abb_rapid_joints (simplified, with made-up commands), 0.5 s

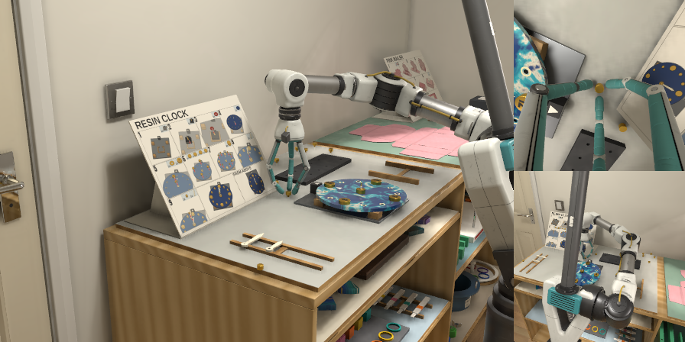R joints 125 -2 -89 63 -76 97 -113, 606 179 865, 0 0 -100, 100 -2 0, 25, tips 0 -19 200, 16 9 200, -16 9 200. Torso joints 121. Base. Camera -316 1467 1418, 60 -74 -30, -78 -63 0
MoveAbsJ [125.2,-2.0,-89.4,63.1,-76.5,97.0,-112.8], v10, fine, tool0;
g_MoveTo 24.6;
Set_thumb [0.0,-18.8,199.6];
Set_index [16.3,9.3,199.5];
Set_middle [-16.1,9.3,199.6];
Set_torso [121.2];
Set_base [0.0,0.0,0.0];

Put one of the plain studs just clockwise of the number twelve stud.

MoveAbsJ [124.7,-1.9,-89.6,63.5,-76.8,96.5,-112.6], v20, fine, tool0;
g_MoveTo 15.5;
Set_thumb [0.0,-13.8,199.6];
Set_index [12.3,7.2,199.5];
Set_middle [-11.1,6.3,199.6];
Set_base [-0.2,0.1,0.0];
